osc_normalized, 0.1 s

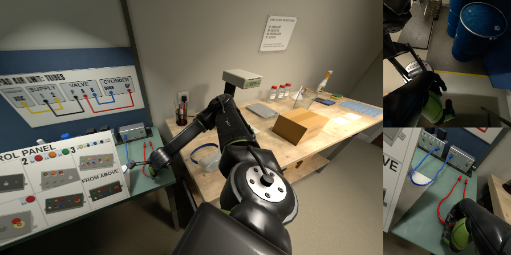R 437 -272 10, 2 22 -98, 83 -54 -10, 0, tips 17 36 107, 19 52 109, 7 45 65, -10 42 58, -21 41 53. L 399 299 352, 56 39 -73, 82 -14 56, 12, tips 18 -28 106, 17 -66 108, 7 -44 74, -10 -40 66, -21 -39 60. Base. Head -56 36. Camera 71 -73 577, 45 -67 -59, -83 -56 0

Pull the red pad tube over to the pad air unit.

[-0.001, -0.005, -0.002, 0.001, 0.001, -0.041, 1.00, 0.000, 0.000, 0.000, 0.000, 0.000, 0.000, 0.000, 0.000, 0.000, 0.000, 0.000, 0.000, 0.000, 0.000, 0.000, 0.000, 0.000, 0.000, 0.000, 0.000, 0.000, 0.75, 0.000, 0.000, 0.000, 0.000, 0.000, 0.000, 0.000, 0.000, 0.000, 0.000, 0.000, 0.000, 0.000, 0.000, 0.000, 0.000, 0.000, 0.000, 0.000, 0.000]
